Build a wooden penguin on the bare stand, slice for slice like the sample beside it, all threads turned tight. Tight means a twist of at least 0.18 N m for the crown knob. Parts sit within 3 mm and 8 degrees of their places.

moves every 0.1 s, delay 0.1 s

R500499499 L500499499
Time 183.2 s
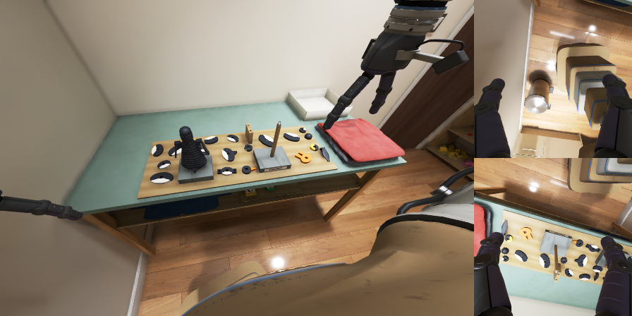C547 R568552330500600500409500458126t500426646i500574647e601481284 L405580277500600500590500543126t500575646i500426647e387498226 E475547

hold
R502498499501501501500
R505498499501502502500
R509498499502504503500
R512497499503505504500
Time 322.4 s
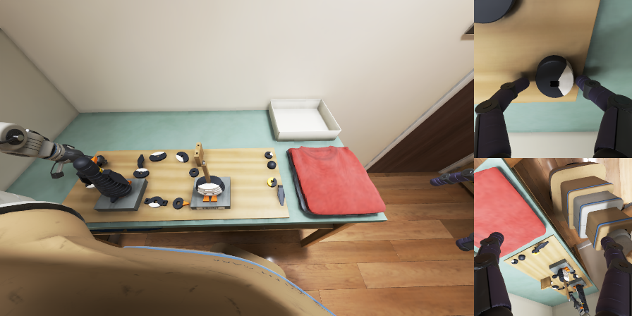C552 R605577280472596499451485414126t500426646i500574647e634510228 L348642352501592539400502499060t500537647i500461647e370546283 E520552

Lt500488497i500519496
Lt500475492i500537488
Lt500464486i500550478
L504492499500501500500i500539481
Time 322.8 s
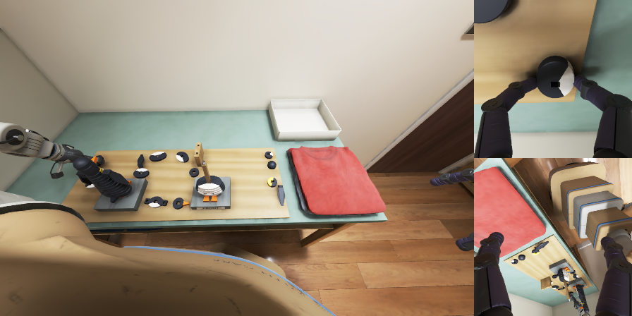C552 R605577280472596499451485414126t500426646i500574647e635510227 L347643352500592539400501499045t500534646i500473645e370546283 E520552

L508482500500503500500t500462485i500543479
L518472501501511500500
L528470500500520500500t500464486i500544478
L537472501500529500500i500545477
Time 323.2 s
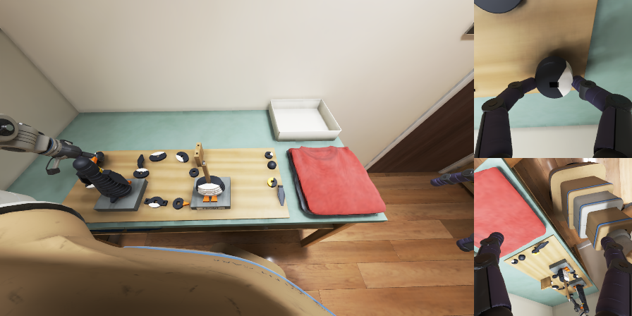C552 R605577280472596499451485414126t500426646i500574647e635510227 L352635353504592539400501510044t500532645i500472645e369546279 E520552

L543475502500535499500
L546477503500539499500
L546478503499540500500
L544480502499541500500
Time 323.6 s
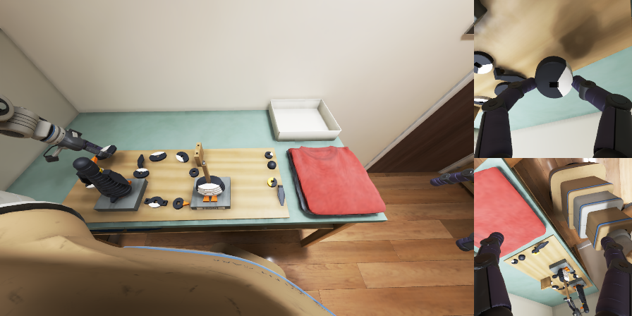C552 R605577280472596499451485414126t500426646i500574647e635510227 L370626354523592532418500557044t500532645i500472645e369544280 E520552

L543481502500541499500
L542481503500542499500
L541482503499543500500
L541482501499543500500e532484546
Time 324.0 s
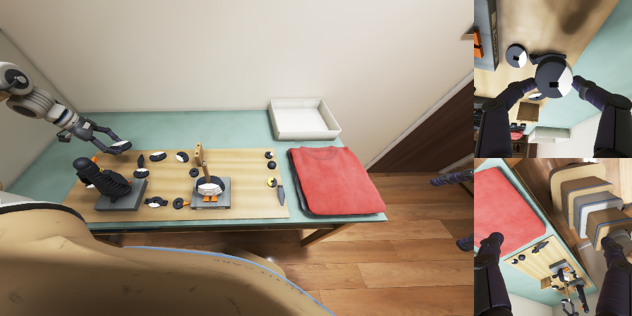C552 R605577280472596499451485414126t500426646i500574647e635510227 L388618355537592513465500594044t500532645i500472645e374541293 E520552

L542482499500543499500e536478541
L539480497500543500500e538475538
L539481494500543500500e542474534
L537482491500542500500
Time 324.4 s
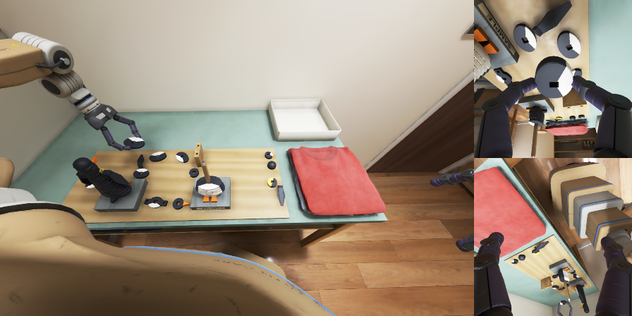C552 R605577280472596499451485414126t500426646i500574647e634510227 L405611354537592488528501596044t500532645i500472645e388533309 E520552

L537482489500543500500
L536483486499543500500t500466487e540477519
L535483483499542500500
L534483480500541500500
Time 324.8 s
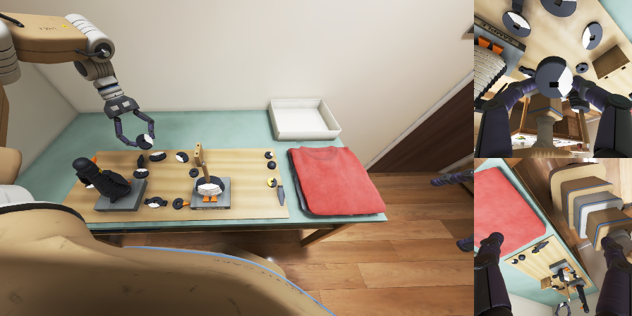C552 R605577280472596499451485414126t500426646i500574647e634510227 L420604350523592468580501560044t500532645i500472645e403523319 E520552

L534483479500542500500
L534483478499542500500
L535483477499543500500e535476501
L534483476499542499500e534474497
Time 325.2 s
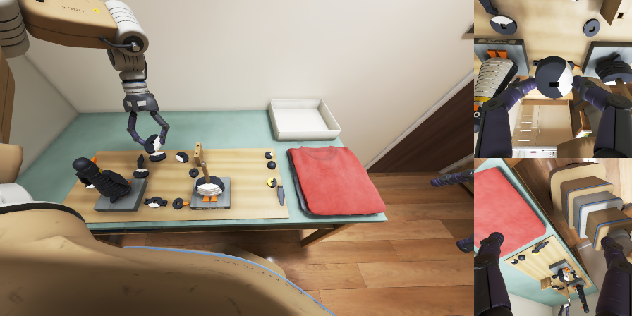C552 R605577279472596499451485414126t500426646i500574647e634510227 L434598341499592461600502501044t500532645i500472645e415513321 E520552

L534482476500541499500
L535482476500540500500
L536483475499541500500
L538483475499540499500e541477487
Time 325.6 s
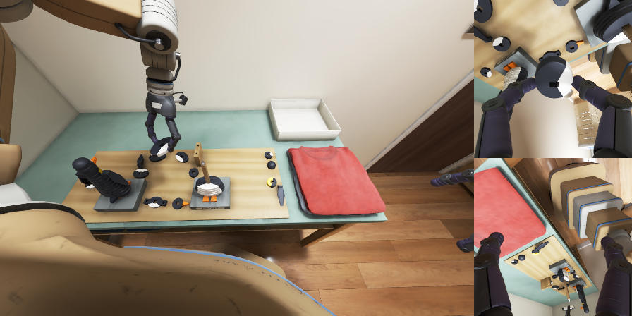C552 R605577279472596499451485414126t500426646i500574647e634510227 L449590332476592469582502443044t500532645i500472645e428502319 E520552

L539484475499539499500e542475481
L540486476499537500500e543480480
L542489477499536500500e543486480
L539495482499530499500e538493483
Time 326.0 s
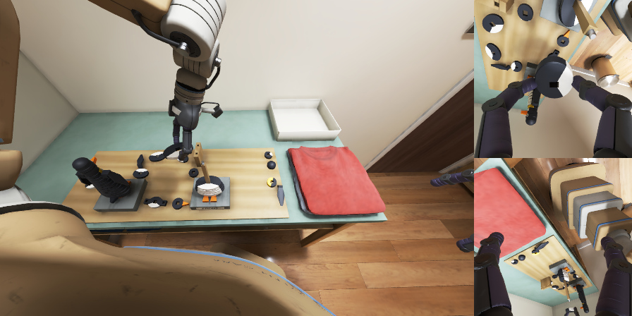C552 R605577280472596499451485414126t500426646i500574647e634510227 L465584323462592486537502407044t500532645i500472645e445492311 E520552

L534501487500524499500
L524506492500516499500
L513510495499509499500
L506508498499505499500
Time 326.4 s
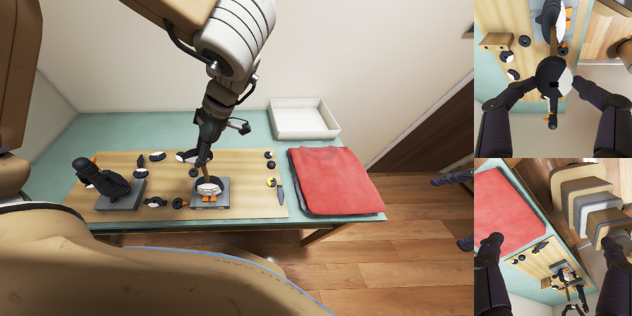C552 R604577280472596499451485414126t500426646i500574647e633510227 L478586318460592499506501400044t500532645i500472645e459491306 E520552

L501503499
hold
hold
hold
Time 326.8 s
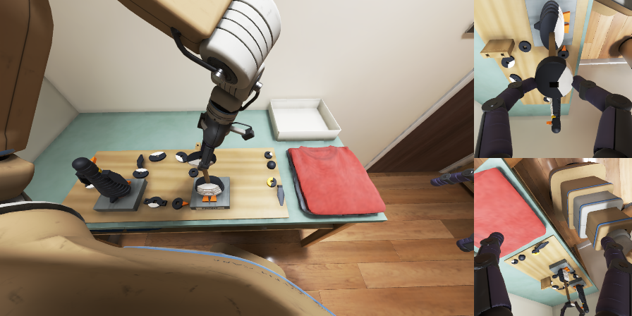C552 R604577280472596499451485414126t500426646i500574647e634510227 L480587318460592499503501400044t500532645i500472645e461492306 E520552

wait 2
L497500500
L496500499
L497499499
hold
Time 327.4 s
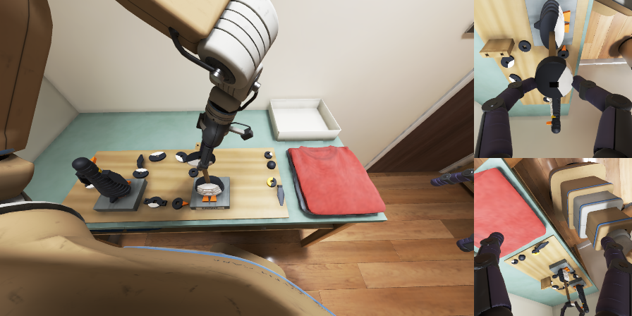C552 R605577280472596499451485414126t500426646i500574647e634510227 L479588318460592499503500400044t500532645i500472645e461492306 E520552

hold
L499501500502499500500
L500503501503499500500
L500506500
L499508499
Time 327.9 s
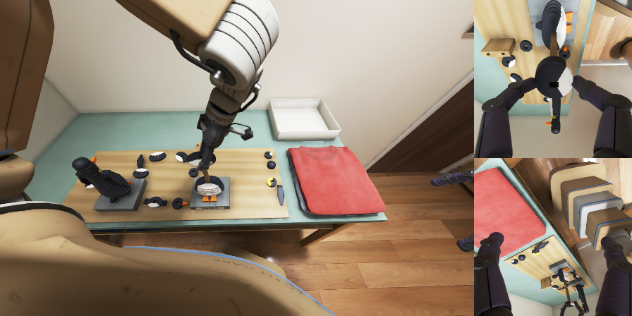C552 R605577280472596499451485414126t500426646i500574647e634510227 L479588318460592501504503400044t500532645i500472645e461492306 E520552

L498509499
L498511499
L498515499
L499521499
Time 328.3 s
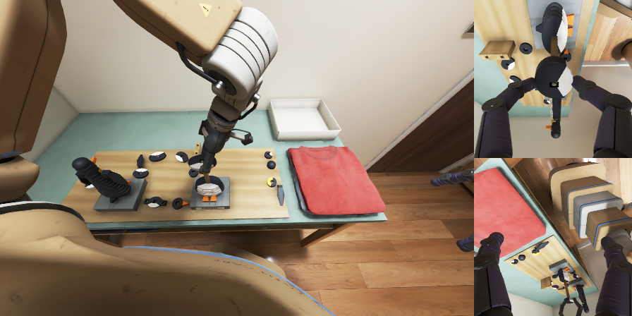C552 R605577280472596499451485414126t500426646i500574647e634510227 L479593318460592501504503400044t500532645i500472645e463495308 E520552

L499530499
L499536500
L499536499
L498533499
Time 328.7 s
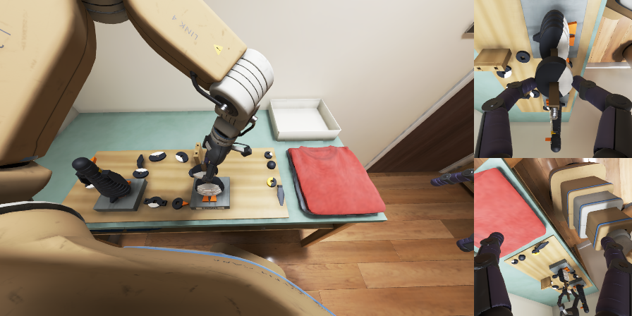C552 R605577280472596499451485414126t500426646i500574647e634510227 L479605318460592501504503400044t500532645i500472645e466503313 E520552

L499524499
L499516499
L499510499
L498506499
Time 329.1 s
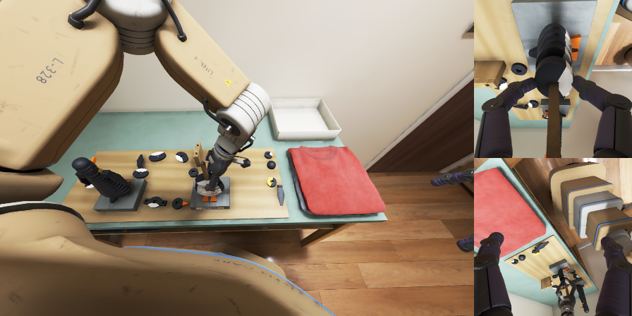C552 R604577280472596499451485414126t500426646i500574647e634510227 L479617318460592501504503400044t500532645i500472645e470512316 E520552

L499502500
hold
hold
Lt500474492i500536484
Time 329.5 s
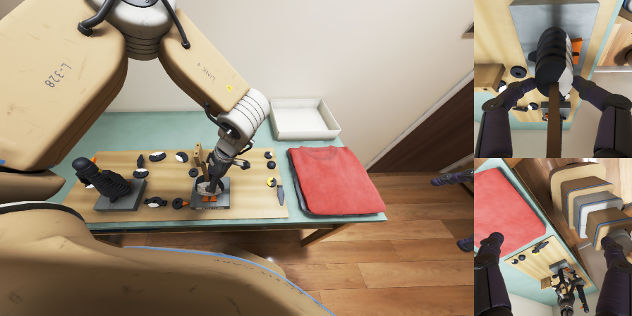C552 R604577280472596499451485414126t500426646i500574647e634510227 L479619318460592501504503400044t500532645i500472645e470513317 E520552

Lt500491498i500513497
Lt500501500i500499500
Lt500503500i500497500
Lt500505500i500496500
Lt500509500i500490500
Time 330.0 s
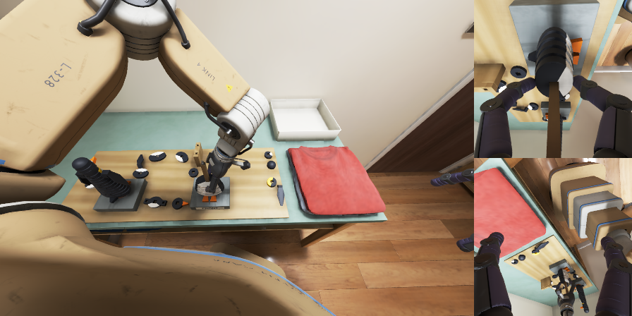C552 R605577280472596499451485414126t500426646i500574647e634510227 L479619318460592501504503400049t500534645i500469646e470513317 E520552

L498499499t500507501i500491501
Lt500503501
hold
Lt500499500
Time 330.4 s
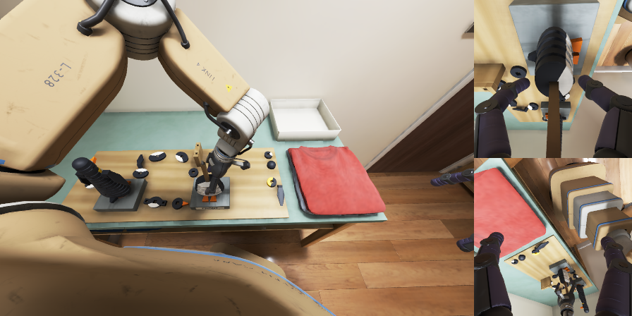C552 R604577280472596499451485414126t500426646i500574647e633510227 L479619318460592501504503400065t500542646i500460646e470513317 E520552

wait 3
L499498499
L499497499
L502489499
L504480499500499500500
L501467497500491500500
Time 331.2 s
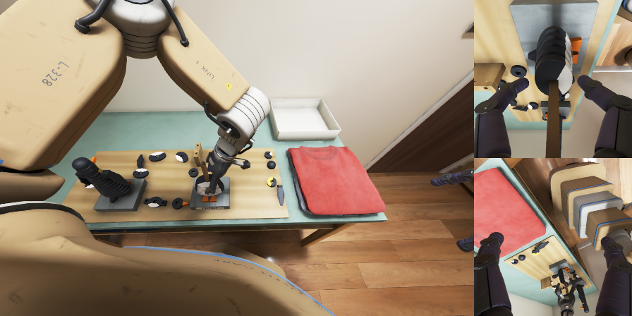C552 R604577280472596499451485414126t500426646i500574647e634510227 L480617318460592501504503400065t500541646i500460647e470512316 E520552

L494458495500481500500
L484454494500471500500
L475456494499465500500
L468461497499462500500
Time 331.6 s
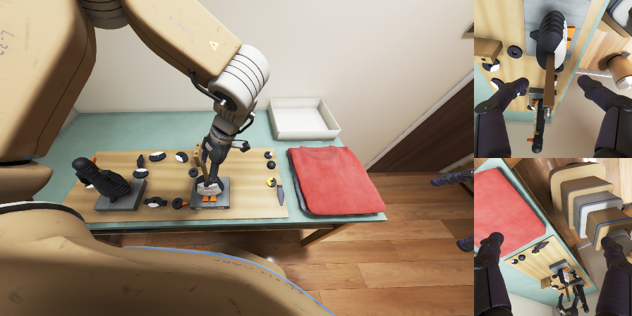C552 R604577280472596499451485414126t500426646i500574647e633510227 L478601317462592492529504404065t500541646i500460647e460502315 E520552

L463469501499460500500e447488502
L460484509499459500500
L460499516499459500500
L464511521499459501500
